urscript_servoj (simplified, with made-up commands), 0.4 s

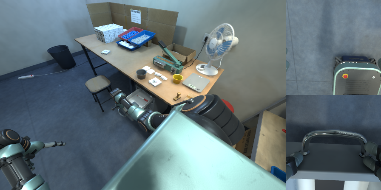R joints 28 1 61 -2 -89 -6, 567 -258 68, 0 -5 -100, 99 11 0, 89, tips 0 -54 145, 12 53 146, -12 53 147. L joints 27 0 88 0 -115 90, 545 238 207, 0 0 -100, 0 -100 0, 126, tips 0 75 145, 12 -74 147, -12 -74 147. Torso joints 572. Camera 109 -56 815, 46 -47 -75, -71 -70 0
right: servoj([0.4959, 0.0160, 1.0634, -0.0373, -1.5538, -0.1127])
right: rq_move(74)
right: set_thumb([0.000, -0.054, 0.145])
right: set_index([0.012, 0.053, 0.146])
right: set_middle([-0.012, 0.053, 0.147])
left: servoj([0.4789, -0.0010, 1.5373, -0.0020, -2.0136, 1.5705])
left: rq_move(0)
left: set_thumb([0.000, 0.075, 0.145])
left: set_index([0.012, -0.074, 0.147])
left: set_middle([-0.012, -0.074, 0.147])
set_torso([0.572])

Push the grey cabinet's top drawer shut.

right: servoj([0.5111, 0.1188, 1.0208, -0.0282, -1.5260, -0.1659])
right: rq_move(73)
right: set_thumb([0.000, -0.055, 0.145])
left: servoj([0.4791, -0.0019, 1.5368, -0.0032, -2.0134, 1.5701])
